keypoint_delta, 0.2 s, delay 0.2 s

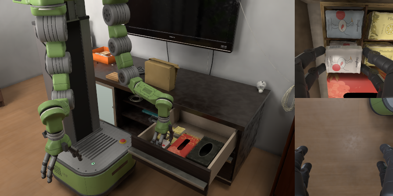R -338 726 778, 0 100 0, 59 0 80, 126, tips 18 -74 147, 18 74 147, -18 74 147, -18 -74 147. L 83 862 1097, 0 100 0, 59 0 80, 65, tips 18 40 147, 18 -41 147, -18 -41 147, -18 40 147. Base. Camera 1271, 0 47 88, 100 0 0

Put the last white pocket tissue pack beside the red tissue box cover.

R500500500 L500516500503500503497500496t500503500i500498500m500498500r500503500
